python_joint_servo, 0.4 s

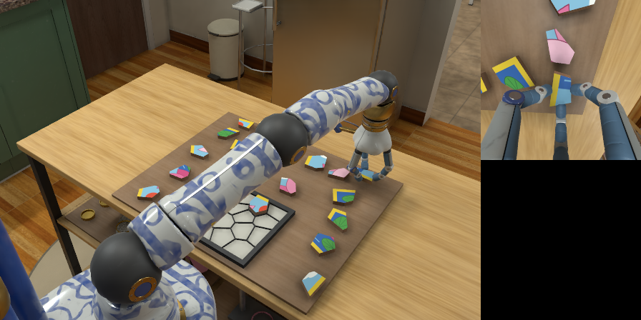R joints 16 67 14 35 -14 77 17, 698 -147 50, 5 -1 -100, 91 -40 5, 31, tips 0 -23 147, 22 13 146, -19 11 147. Torso joints 505. Base. Camera -217 -460 828, 62 48 -62, 61 -80 -2
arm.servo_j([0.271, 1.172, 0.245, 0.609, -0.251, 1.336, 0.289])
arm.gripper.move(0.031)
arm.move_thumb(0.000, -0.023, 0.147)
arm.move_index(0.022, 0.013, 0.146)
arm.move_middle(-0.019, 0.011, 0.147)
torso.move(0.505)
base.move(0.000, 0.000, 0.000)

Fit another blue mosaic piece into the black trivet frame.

arm.servo_j([0.382, 0.822, 0.348, 1.287, -0.305, 1.074, -0.037])
arm.gripper.move(0.016)
arm.move_thumb(0.000, -0.015, 0.144)
arm.move_index(0.012, 0.007, 0.142)
arm.move_middle(-0.009, 0.004, 0.142)
